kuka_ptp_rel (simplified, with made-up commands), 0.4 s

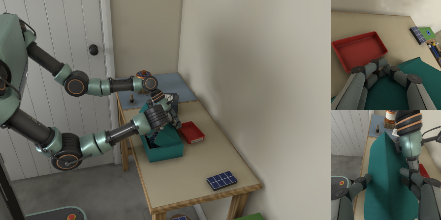R joints 26 -5 85 42 -95 7, 584 -33 145, 16 73 -67, 98 -2 21, 63, tips 0 -41 146, 12 38 146, -12 41 147. L joints 39 -12 53 22 -63 70, 707 -1 77, 43 -53 -73, -44 -83 34, 0, tips 0 3 143, 12 -4 145, -12 -3 146. Torso joints 762. Base. Camera 335 -926 836, 26 79 -56, 96 -29 4

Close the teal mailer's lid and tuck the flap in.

R: PTP_REL {A1 0.61, A2 0.43, A3 -4.67, A4 0.37, A5 3.36, A6 -2.56}
R: GRIP(45.2)
R: SET_thumb({thumb_x 0.0, thumb_y 5.3, thumb_z -0.9})
R: SET_index({index_x 0.0, index_y -4.3, index_z 0.0})
R: SET_middle({middle_x 0.0, middle_y -1.8, middle_z -1.2})
L: PTP_REL {A1 0.09, A2 0.01, A3 -0.17, A4 0.03, A5 0.06, A6 -0.01}
